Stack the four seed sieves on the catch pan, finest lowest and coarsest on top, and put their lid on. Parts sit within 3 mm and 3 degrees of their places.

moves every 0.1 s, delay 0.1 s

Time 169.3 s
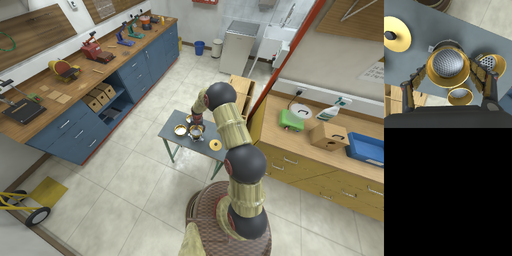C558 R511735392500600500400500504106e527581330

R501502495
R500502495
R500501494
R500502495
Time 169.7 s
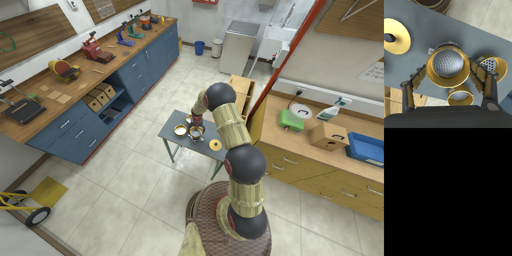C558 R510737390500600500400500504106e527582330

R501502497
R501504498
R501504499
R501504499
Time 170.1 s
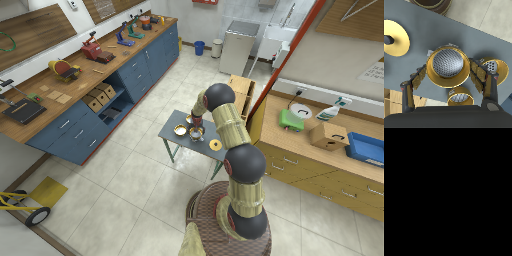C558 R510739389500600500400500504106e527583331

R501502499
hold
R501499499
hold
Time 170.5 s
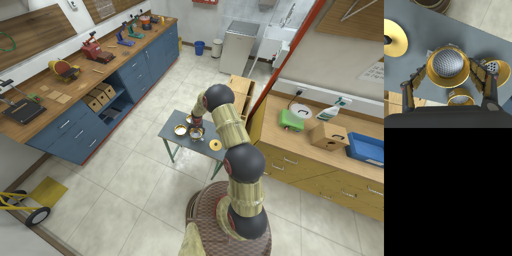C558 R510740389500600500400500504106e527584332

hold
R501500499500500500518
hold
hold
hold
